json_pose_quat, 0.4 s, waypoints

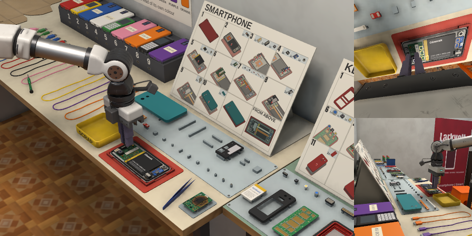R 700 -38 41, 1 0 -100, -27 -96 0, 10. Camera -232 -897 949, 67 49 -56, 57 -82 -5
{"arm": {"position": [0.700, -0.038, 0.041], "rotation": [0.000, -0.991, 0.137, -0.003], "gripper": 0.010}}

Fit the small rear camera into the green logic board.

{"arm": {"position": [0.698, -0.038, 0.031], "rotation": [0.000, -0.991, 0.137, 0.000], "gripper": 0.000}}
